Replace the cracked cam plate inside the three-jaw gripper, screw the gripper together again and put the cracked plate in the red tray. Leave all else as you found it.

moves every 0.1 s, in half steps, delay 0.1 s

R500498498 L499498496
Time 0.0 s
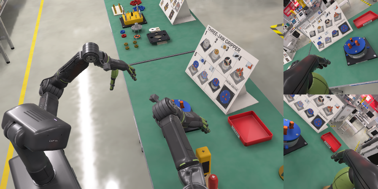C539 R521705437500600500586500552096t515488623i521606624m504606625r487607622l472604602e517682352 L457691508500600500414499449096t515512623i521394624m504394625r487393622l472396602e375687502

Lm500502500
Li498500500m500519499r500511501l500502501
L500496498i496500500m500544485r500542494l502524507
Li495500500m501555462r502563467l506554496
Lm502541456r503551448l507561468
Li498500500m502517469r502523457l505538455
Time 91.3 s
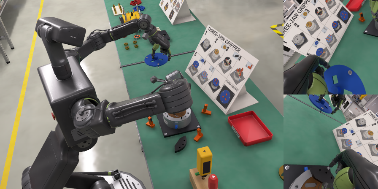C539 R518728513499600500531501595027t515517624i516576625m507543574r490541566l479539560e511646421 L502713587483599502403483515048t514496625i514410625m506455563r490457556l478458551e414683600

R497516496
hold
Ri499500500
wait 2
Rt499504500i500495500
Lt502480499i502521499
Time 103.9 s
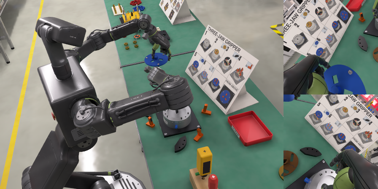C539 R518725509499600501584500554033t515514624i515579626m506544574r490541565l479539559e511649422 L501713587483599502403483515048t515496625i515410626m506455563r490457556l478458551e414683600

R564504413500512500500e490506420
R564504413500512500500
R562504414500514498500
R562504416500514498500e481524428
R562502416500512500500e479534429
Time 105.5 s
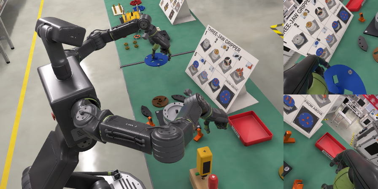C539 R552728464499600501594500534033t515514624i515579626m506544574r490540566l479539560e501658386 L502713587483599503403483515048t515496625i515410626m506455563r490457556l478458551e414683600

hold
hold
hold
B501496502
B503485510
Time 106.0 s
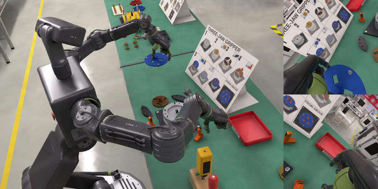C539 R552728464500600501594500534033t515514624i515579626m506544574r490540566l479539560e502658386 L501713587483599502403483515048t515496625i515410626m506455563r490457556l478458551e414683599

R500498498 B506471519
B509459527
B511452531
R503500493500500500500 B511451531
B510458527
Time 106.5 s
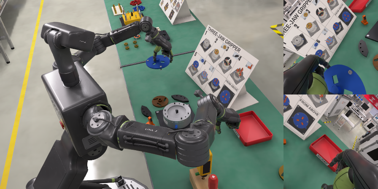C539 R567728461499600501591500542033t515514624i515579626m506544574r490540566l479539560e524658379 L505713579483599501402483505048t515496625i515410626m506455563r490457556l478458551e417683583

R493494506 B507471520
B503486510
hold
hold
hold
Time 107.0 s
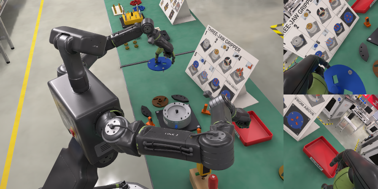C539 R571727463500600501589500546033t515514624i515579626m506544574r490540566l479539560e533658378 L505713578483599500401483501048t515496625i515410626m506455563r490457556l478458551e417683578

hold
hold
hold
hold
hold
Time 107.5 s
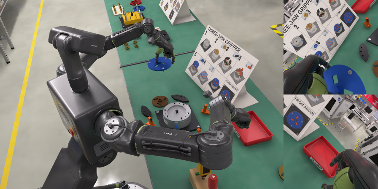C539 R572728462499600501589500546033t515514624i515579626m506544574r490540566l479539560e532658378 L506713577483599500401483502048t515496625i515410626m506455563r490457556l478458551e417683578

hold
hold
R526506470500504500500t500503500i500497500
R555512442500510500500t500506500i500494499e490528471
R569516427500512500500t500503500i500498500
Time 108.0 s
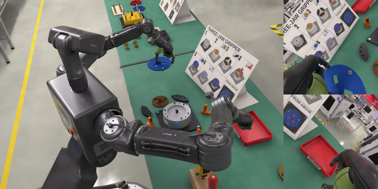C539 R578729456499600501590500543029t515516624i515576625m506544574r490540566l479539560e531660375 L505713577483599500401483502048t515496625i515410626m506455563r490457556l478458551e417683578

R569516427500512500500t500508499i500492499m500500499r500500499l500500499
R567514427500512500500t500499500i500501500m500500501r499500500l501500500
R565514429500512500500m500500501r500500501
R565514429500512498500m500500501r500500501l500500501
R565514429500512498500
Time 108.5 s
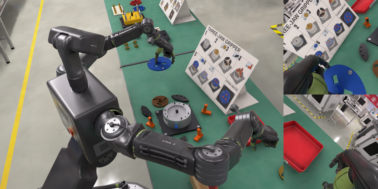C539 R597734437499600501595501533027t515518624i515575625m506544574r490540566l479539560e529665369 L505713577483599500401483502048t515496625i515410626m506455563r490457556l478458551e417683578

R565514429500512500500
R565514429500512500500e506502511
R565512431500512498500
R560510436500510498500
R537506460500506498500
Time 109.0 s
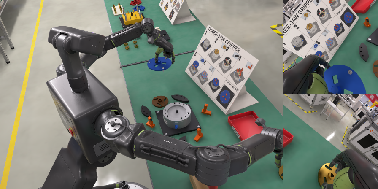C539 R615739418499600501597501522028t515517624i515576625m506544574r490540566l478539560e530667372 L506713577483599500401483502048t515496625i515410626m506455563r490457556l478458551e417683578

hold
hold
hold
hold
R498498500
R498504500500502500500t500505500i500496500
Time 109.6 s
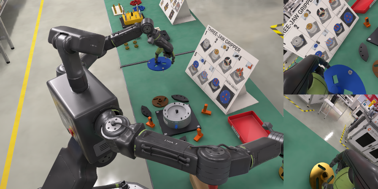C539 R616739416500600501598500521028t515517624i515576625m506544574r490540566l478539560e531667372 L505713577483599500401483502048t515496625i515410626m506455563r490457556l478458551e417683578

R496516501
R496524499500502500500t500501500i499500500
R496522499t500506499i500495499m500500499r500500499l501500499
R498512500t500501500i500498500m500500499
Rt501507499i501493499
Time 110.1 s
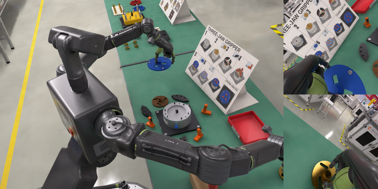C539 R616744416499600501598501520020t515523624i515571625m506544574r490540566l479539560e531669373 L506713577483599500401483502048t515496625i515410626m506455563r490457556l478458551e417683578

Rt500499501i500502501m500500501
Rt500507499i500494499m500500499r500500499
Rt499497501i499502501m500500501r500500501l500500501
Rt500503500i500497500r500500501
Rt500502501i500498501
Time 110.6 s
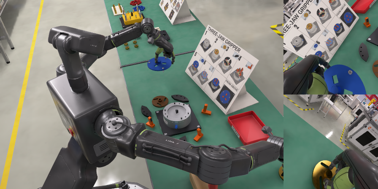C539 R616745416499600501598500520016t515525624i515569625m506543574r490540566l479539560e531669374 L506713577483599500401483502048t515496625i515410626m506455563r490457556l478458551e417683578

Rt500505500i500496500
Rt500504500i500496500
Rt500505500i500495500
Rt500499500i500495500
Rt500499500i500494500
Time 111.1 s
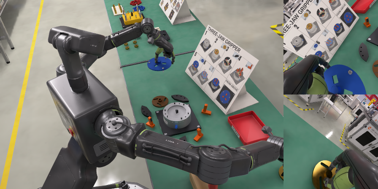C539 R616744416499600501598500520009t515529625i515564626m506543574r490540566l479539560e531669374 L505713577483599500401483502048t515496625i515410626m506455563r490457556l478458551e417683578

Rt500507498i500494498m500500499r500500499l500500499
Rt501516495i502487495m500500497r500500497l500500498
Rt502524492i504479491l501500497
R496490499t502524492i504478491m500500497r500500497
R496474501m500500497r500500497l501501497
R491454508500502498500t502522492m500500497r500500497
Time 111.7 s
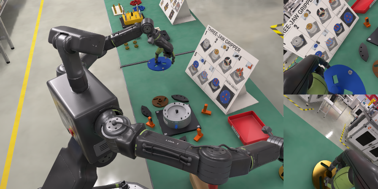C539 R616744416499600501598501520006t515531624i516562625m506544571r490540563l479539557e531668373 L506713577483599500401483502048t515496625i515410626m506455563r490457556l478458551e417683578

R478438521500504498500m500500497r500500497l500500498
R457438538500506500500m500500497r500500497l500500498
R436454556500510500500
R426470568500512500500m500500497r500501497l500501498e498480500
R423476571500512500500
